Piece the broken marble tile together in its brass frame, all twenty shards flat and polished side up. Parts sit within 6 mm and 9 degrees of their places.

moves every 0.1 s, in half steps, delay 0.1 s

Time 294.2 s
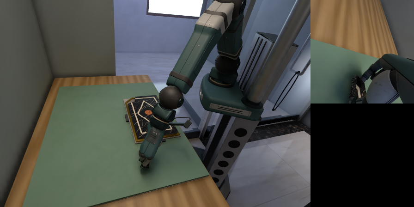C534 R503622341487597519460512409022t516521624i516571625m506545563e558503404

R504500501504482511500t500502500i500498500
Rt500499500i500501500
R500500500t500497500i500503500
Rt500495500i500505500
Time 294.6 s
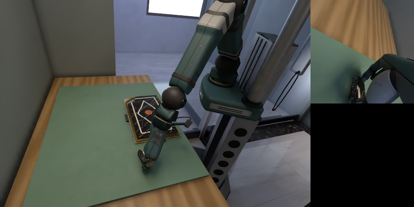C534 R503622341478596519469512406024t515519624i515573625m506545563e559502404

Rt500494500i500507500m500499505
Rt500496500i500505500m500500506
Rm500500506
Rm500500506
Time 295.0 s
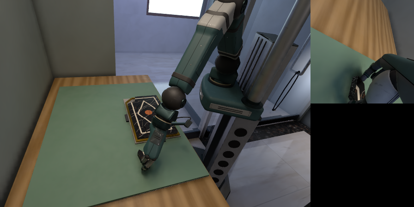C534 R503622341478596519469512406032t515514624i515579625m506544568e559502404

Rm500499505
hold
Rm500500502
hold
R500496500
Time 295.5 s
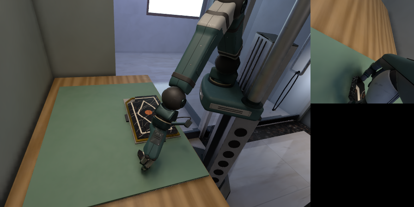C534 R503622341478596519469512406032t515514624i515579625m506543574e559502404

R500478502499502498500
R498462501497508497500t500501500
R494468507488526491500t500505500i500495500m500500499
R489484510479542485500t500500501i500500501m500500501
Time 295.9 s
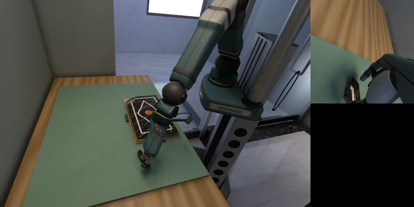C534 R503616341481597518465510407032t515514624i515579625m506544574e560500406

R487496513476550482500t500504500i500496500m500500499
R487500513474550481500t500500501i500501500m500500501
R489506514477544484500
R491510510480534487500t500499500i500501500
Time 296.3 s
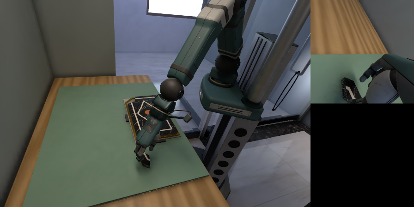C534 R501616343500600501432501427028t515517625i515577625m506543574e559499409

R494508507489520493500
hold
hold
hold
R500506500
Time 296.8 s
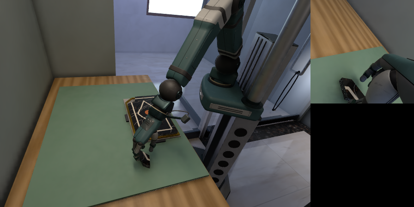C534 R500617344503600496426500433029t515516624i515577625m506544574e558499409

R500514500502498500500t500505500i500495500
R498518500
R498516500t500505500i500495500
R500510502t500504500i500495500
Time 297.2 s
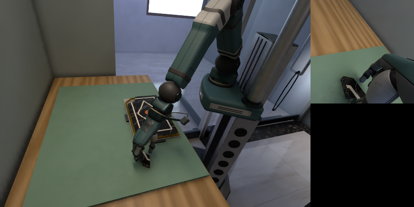C534 R500620343503600497426500432025t515519624i515574625m506544574e557500408

Rt500504500i500495500
Rt500504500i500495500
Rt500504500i500495500
Rt500505500i500495500
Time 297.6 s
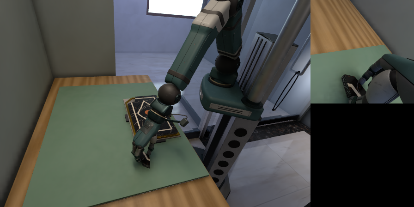C534 R500621344503600497426500432018t515523625i515568625m506544574e557501408

Rt500501500i500498500
Rt500505499i501495499m500500498
Rt500507498i501493498m500500497
Rt500508498m500500497
R500500500495508497500t501510498i501491498m500500497
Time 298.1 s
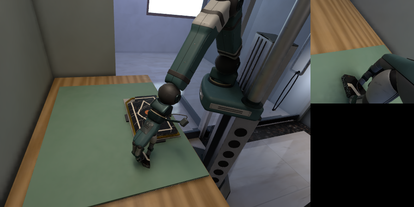C534 R500621344503600497426500432015t515525625i516566626m506544573e557501408

R500500502490518491500m500500497
R499500504486524489500i501491498m500500497
R497500505482528488500i501490498m500500497
R497500505480530489500m500500497
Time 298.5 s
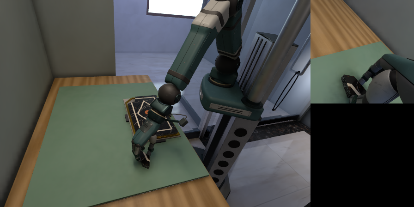C534 R500621344507599491419500441014t515526624i515566626m507544569e557501408

R499500506480530489500t501510498i501490497m500500497
R499500504482526490500m500500497
R499496504485520492500i501490497m500500497
R501476504491512496500t501511498
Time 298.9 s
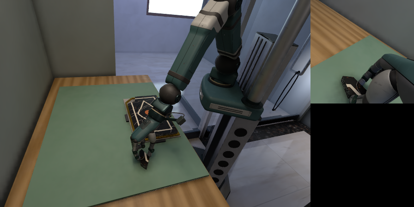C534 R500621344511596474409500460014t515526624i515566625m507544566e556501409

R499454506
R490442526502504500500i502489497m500501499
R479444553504508499500t501512497
R472458576505512497500
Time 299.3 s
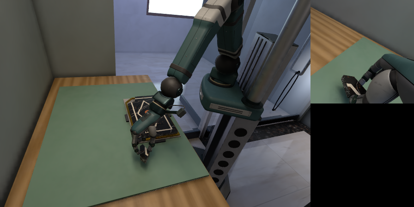C534 R499613346511595470406500466014t515526625i515566625m507544564e559496414

R468474589507514496500
R467484597507516496500
R468488601507518496500
R469492604507518496500
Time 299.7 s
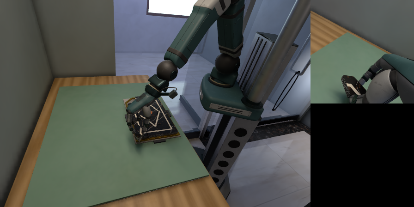C534 R492606364511596473403504476014t515526624i515566625m507545563e562491424

R469494604507518496500
R471498604508518494500
R473500607508518494500
R474502607508518494500
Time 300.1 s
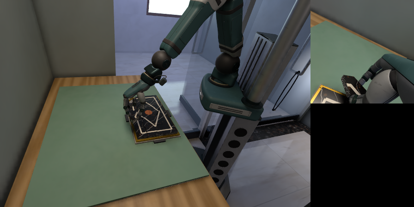C534 R486605385511596476401509489014t515526624i515566625m507545563e563488432

R474502607506520493500
R478506608506520493500
R480510608506520493500
R483514607505518495500
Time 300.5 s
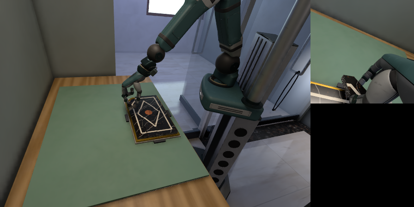C534 R481606410513597479401514506014t515526624i515566625m507545563e561487440

R484518601505518495500
R490526586503516495500
R493530564503512495500
R496520536
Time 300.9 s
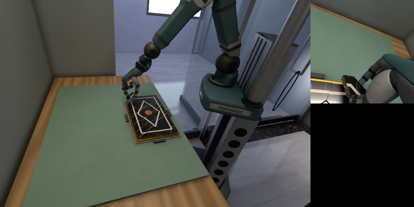C534 R479610427514597479403518518014t515526624i515566625m507545563e558488444

hold
hold
hold
R500500502
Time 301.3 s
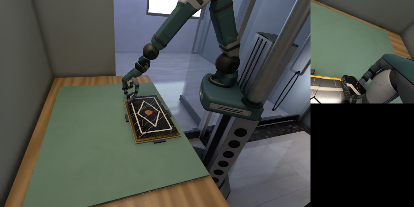C534 R479612432515597480404519520014t515526624i515566625m507545563e556489445

hold
R500502502
R500506502
R500510502502498500500
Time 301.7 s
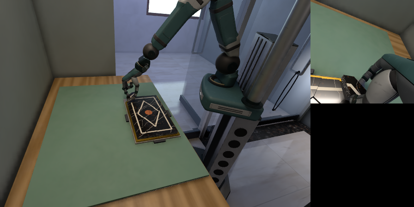C534 R478613432515597480404519520014t515526624i515566625m507545563e556490445

R500512500
R500512500500500500500
R500512500
R500512500
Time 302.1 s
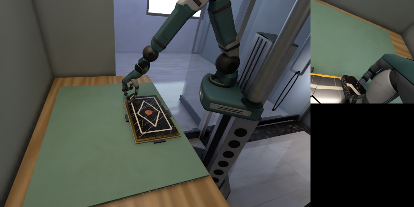C534 R478615432515597480404519520014t515526624i515566625m507545563e554490445

R500514500
R500510500
R502506500
Rt500506499i501495499
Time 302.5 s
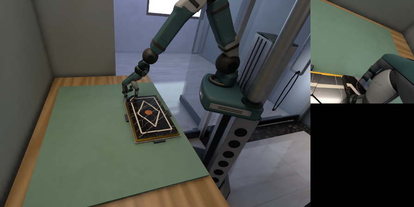C534 R478618432515597480404519520014t516526624i515566625m507545563e552492445

Rt499500500i500500501
R500500500t500498500i500502500
Rt500496500i500504500
Rt500496500i500503499
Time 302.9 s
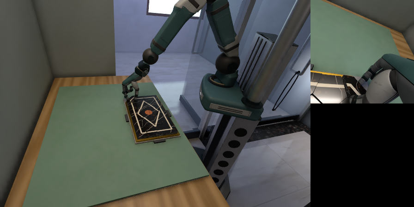C534 R479618432515597480404519520016t515525625i515568626m507545563e552492445

Ri500503500m500499502
Rt500499500i500502500m500499506
Rm500498507
Rm500499507
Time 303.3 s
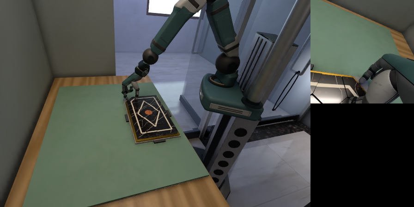C534 R479618432515597480404519520021t515521625i515571626m507544567e552492445

Rm500500506
hold
hold
R505476505
